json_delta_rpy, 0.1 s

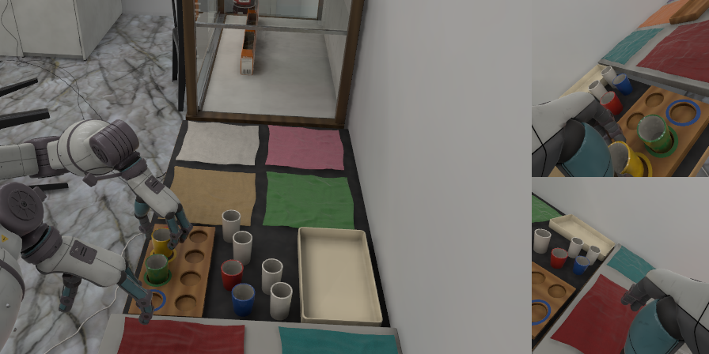R 636 -9 188, 0 0 -100, 100 0 0, 119, tips 21 -14 152, 30 130 154, 6 130 155. L 671 297 79, 1 -1 -100, -94 34 -1, 42, tips 22 -26 153, 30 -88 154, 6 -88 155. Base. Camera 903 -613 927, 1 81 -58, 100 3 5

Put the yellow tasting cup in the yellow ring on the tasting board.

{"left": {"position": {"x": -1.0, "y": 0.1, "z": -1.9}, "grip": 0.23}}
